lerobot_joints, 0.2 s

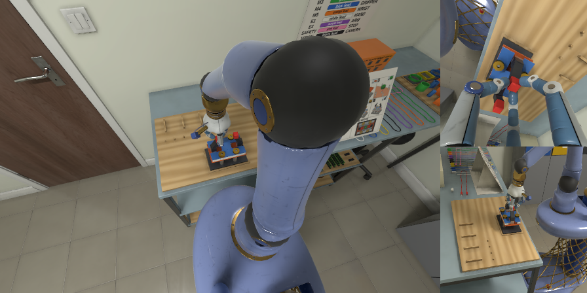R joints -48 4 -42 129 0 44 9, 394 34 171, 7 -4 -100, 100 -3 7, 21, tips 0 -17 145, 17 10 146, -17 9 146. Torso joints 518. Base. Head -15 57. Camera 7 133 728, 52 -14 -84, -27 -96 0
{"j1.pos": -48.3, "j2.pos": 4.3, "j3.pos": -41.5, "j4.pos": 128.9, "j5.pos": -0.3, "j6.pos": 44.3, "j7.pos": 9.1, "grip.pos": 15, "thumb_x.pos": 0.0, "thumb_y.pos": -16.7, "thumb_z.pos": 145.0, "index_x.pos": 16.8, "index_y.pos": 10.2, "index_z.pos": 146.0, "middle_x.pos": -16.7, "middle_y.pos": 8.9, "middle_z.pos": 145.7, "t1.pos": 517.5, "forward.pos": 0.0, "left.pos": 0.0, "turn_left.pos": 0.0, "pan.pos": -15.4, "tilt.pos": 57.2}

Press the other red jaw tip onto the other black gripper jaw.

{"j1.pos": -48.7, "j2.pos": 2.3, "j3.pos": -41.4, "j4.pos": 127.7, "j5.pos": -2.1, "j6.pos": 47.0, "j7.pos": 10.7, "grip.pos": 15, "thumb_x.pos": 0.0, "thumb_y.pos": -16.8, "thumb_z.pos": 145.0, "index_x.pos": 16.1, "index_y.pos": 9.6, "index_z.pos": 145.9, "middle_x.pos": -16.3, "middle_y.pos": 8.7, "middle_z.pos": 145.5, "t1.pos": 517.5, "forward.pos": 0.0, "left.pos": 0.0, "turn_left.pos": 0.0, "pan.pos": -15.4, "tilt.pos": 57.2}
